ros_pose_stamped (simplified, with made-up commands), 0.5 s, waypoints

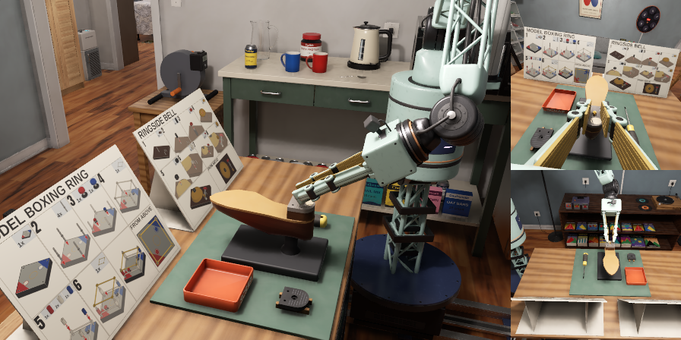R 699 -563 1016, -28 -77 -58, -94 35 0, 24. Base. Camera 1602 -732 1505, -90 5 -43, 6 100 1
pose: {position: {x: 0.6987, y: -0.5635, z: 1.0159}, orientation: {x: 0.509, y: -0.727, z: 0.262, w: 0.379}}
gripper: {position: 0.0243}
base: {forward: 0.0000, left: 0.0000, turn_left: 0.000}

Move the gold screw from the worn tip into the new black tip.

pose: {position: {x: 0.6979, y: -0.5656, z: 1.0119}, orientation: {x: 0.508, y: -0.726, z: 0.266, w: 0.380}}
gripper: {position: 0.0003}
base: {forward: -0.0001, left: -0.0002, turn_left: 0.000}
